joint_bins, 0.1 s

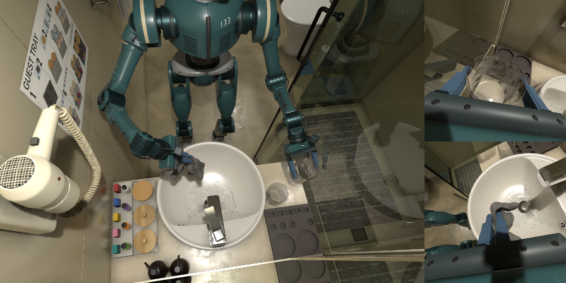R joints 52 32 -37 88 86 -89 -41, 521 -112 1045, 2 65 -76, 99 -13 -8, 6. L joints 15 18 -3 104 0 -60 22, 595 334 973, 84 19 -50, 23 -97 2, 89. Torso joints 465. Base. Camera 854 -99 1912, -41 8 -91, 13 99 3

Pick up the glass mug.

128 128 128 128 128 128 128 5 128 128 128 128 128 128 128 184 128 128 128 128
